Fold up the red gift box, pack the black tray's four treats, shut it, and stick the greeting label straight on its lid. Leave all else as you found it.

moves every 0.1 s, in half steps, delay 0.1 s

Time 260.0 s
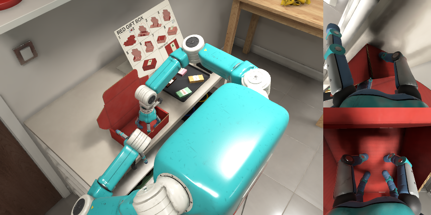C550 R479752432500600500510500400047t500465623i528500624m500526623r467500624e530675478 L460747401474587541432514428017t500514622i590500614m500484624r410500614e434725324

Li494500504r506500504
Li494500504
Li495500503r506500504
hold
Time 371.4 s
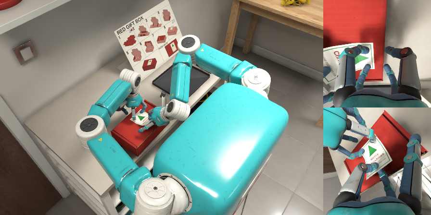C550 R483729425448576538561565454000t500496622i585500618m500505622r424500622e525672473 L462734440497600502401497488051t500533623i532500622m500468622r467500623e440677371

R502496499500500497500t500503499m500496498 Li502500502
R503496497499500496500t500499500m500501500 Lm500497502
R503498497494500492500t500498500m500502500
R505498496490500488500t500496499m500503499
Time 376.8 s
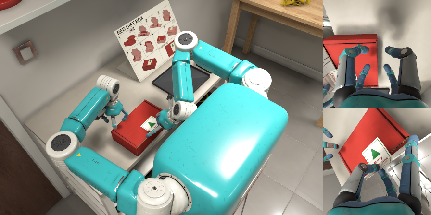C550 R492726418453581535565558451000t500499619i582500619m500509619r422500621e521664469 L443725423496600502401497488053t500533623i533500623m500467623r467500623e423672352

R494478505503500503500
R494478505503500503500
R494480505503500503500
R497486503
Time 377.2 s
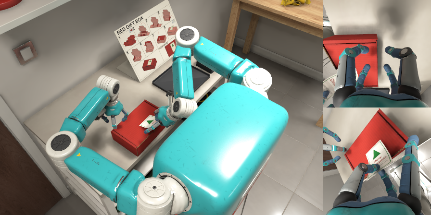C550 R490722419451579536563561452000t500499619i582500619m500509620r424500622e522659469 L443726422496600502401497488053t500533623i533500623m500467623r467500623e423672352

R499494498501500502500
hold
hold
R497478503501500502500 L487498482
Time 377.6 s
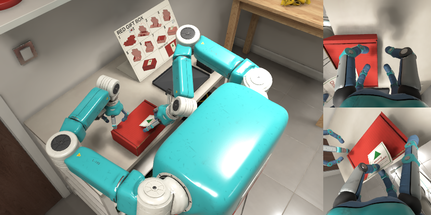C550 R490721420450579537563562453000t500499619i582500619m500509620r424500622e522658469 L443726423496600502401497488053t500533623i533500623m500467623r467500623e423672352

R494460505503500503500 L473498462
R491454508503500503500 L466496453
R483456511503500503500 L468496456
R473464523 L482498473
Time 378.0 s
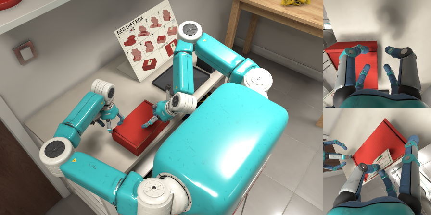C550 R488714421449577538562564453000t500499619i582500619m500509620r424500622e524653470 L438726416496600503401497488053t500533623i533500623m500467623r467500623e420672345

R462474529
R459484532
R459492532
R462498530
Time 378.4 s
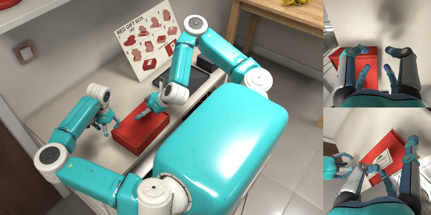C550 R480709427449577539561564454000t500499619i583500619m500509620r424500622e528649473 L436726413496600503401497488053t500533623i533500623m500467623r467500623e418672342

R466500528
R480500517
hold
R502498499 L502496499
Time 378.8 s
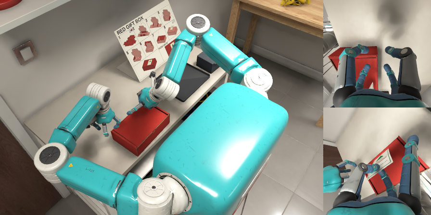C550 R473709433449577539561564454000t500499619i583500619m500509620r424500622e530650475 L436726413496600502401497488053t500533623i533500623m500467623r467500623e418672342

hold
R502502499
R499516498
R499532498501498502500
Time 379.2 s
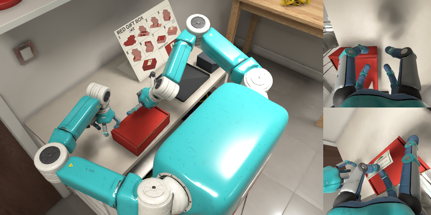C550 R473709433449577539561564454000t500499619i583500619m500509620r424500622e530651476 L436726413496600502401497488053t500533623i533500623m500467623r467500623e418672342

R505536496
R511536491
R514532488
R515530487m500491495 L503498503
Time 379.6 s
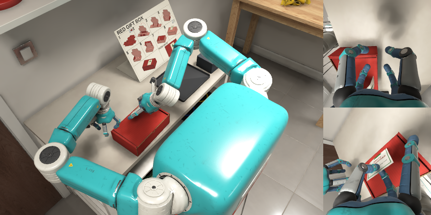C550 R473717432448576539561565455000t500500619i583500619m500510620r424500622e528656475 L436726413496600502401497488053t500533623i533500623m500467623r467500623e418672342

R520528486 L518498524
R520524486 L535496544
R520522486 L542496553501500502500
R517522486 L542498556
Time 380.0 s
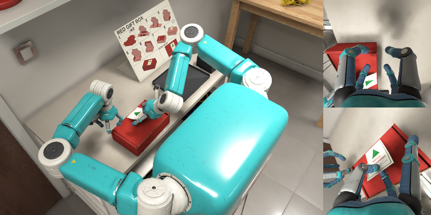C550 R477724429448576539561565455000t500500619i583500619m500509620r424500622e526660474 L439726418496600502401497488053t500533623i533500623m500467623r467500623e421672347

R515520487 L541496554501500502500
R514518491 L542498553
R509510495 L550506550501500502500
R503502497 L559514545
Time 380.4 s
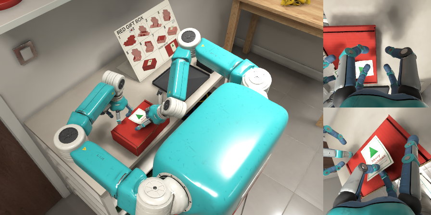C550 R480729427448576538561565455000t500500619i583500619m500509620r424500622e524664473 L447726429496600503401496488053t500533623i533500623m500467623r467500623e429672360

L559518539
L553518534
L534520518
L514522504
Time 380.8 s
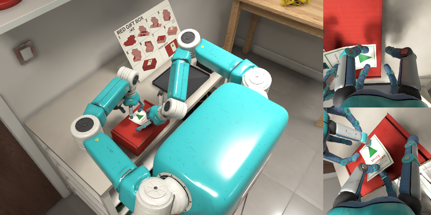C550 R480730427448576538561565455000t500500619i583500619m500509620r424500622e524665473 L461730440495600503401496488053t500533623i533500623m500467623r467500623e438674370

L503522497
L503518497
L503512497
hold
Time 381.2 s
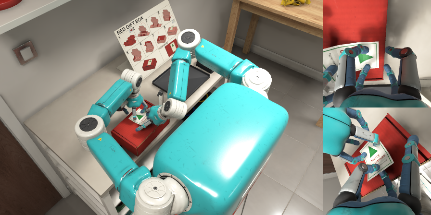C550 R480730427448576539561565455000t500500619i583500619m500509620r424500622e524665473 L462734440495600503401496488052t500533623i533500623m500467623r467500623e439677371

hold
Rt500504498m500493496
Rt500501499i501500500m500498499 Lm500499501
Rt500499500m500501500 Li500500501
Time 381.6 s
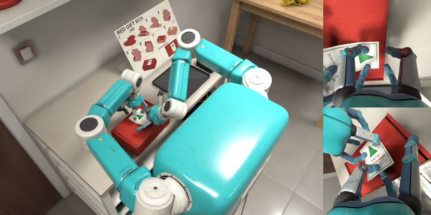C550 R480730427448576539561565455000t500500619i583500619m500509620r424500622e524665473 L462734440496600503401496488052t500533623i533500622m500468622r467500623e439677371

Rt500498500m500502500
Rt500496500m500503500 Li501500502m500499502
Rt500495500i499500501m500505500
Rt500488502i506500496m500510502r490500495
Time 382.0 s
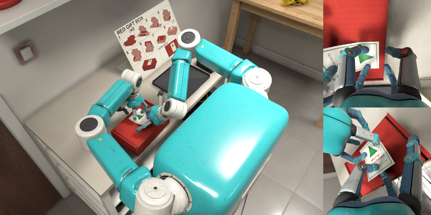C550 R480730427448576538561565455000t500497619i583500619m500511620r424500622e524665473 L462734440496600503401496488052t500533623i532500623m500468623r467500623e439677371

Rt500488503i508500494m500511502r485500491
Rt500490503i506500496m500511502r486500491
Rt500494502i506500495m500509502r489500492 Lm500498501
Ri507500494m500507501r492500494
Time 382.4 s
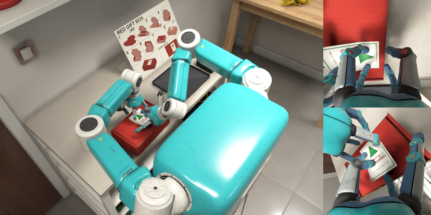C550 R480730427448576539561565455023t500485622i589500615m500521622r412500615e524665473 L462734440496600503401496488051t500533623i532500623m500468623r467500623e439677371

Ri504500497m500505501
Ri502500498
Ri503500497m500502500r499500499
Ri503500497m500501500 Li502500501
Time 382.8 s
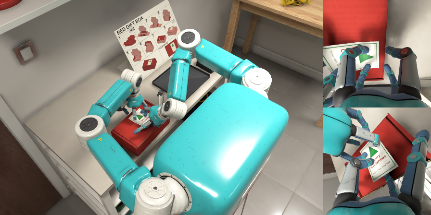C550 R480730427448576539561565455031t500482623i593500612m500527624r405500610e524665473 L462734440496600503401496488051t500533623i532500623m500468623r467500623e439677371

Rm500499500 Lm500497501
Ri502500498r498500498
Rm500498500
R502496499499500498500
